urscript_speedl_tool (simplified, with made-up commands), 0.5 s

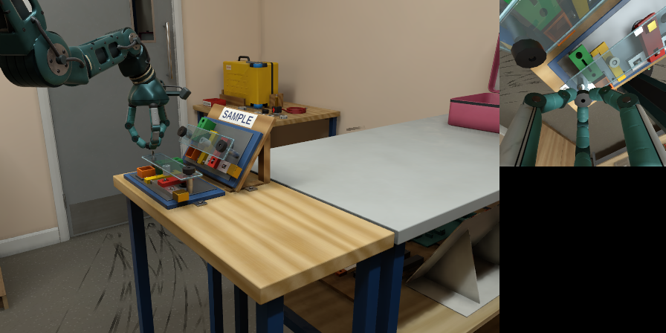R -249 253 1046, -1 100 -7, -53 -6 -84, 22, tips 0 -19 152, 17 10 152, -16 9 152. Base. Camera 1192, 0 29 96, 100 1 0

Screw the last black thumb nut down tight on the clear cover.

speedl(in_tool([-0.001, 0.000, 0.018, 0.00, 0.00, 0.00]), a=5)
rq_move(243)
set_thumb([0.000, 0.000, 0.000])
set_index([0.000, 0.000, 0.000])
set_middle([0.000, 0.000, 0.002])
set_base([0.000, 0.000, 0.000])
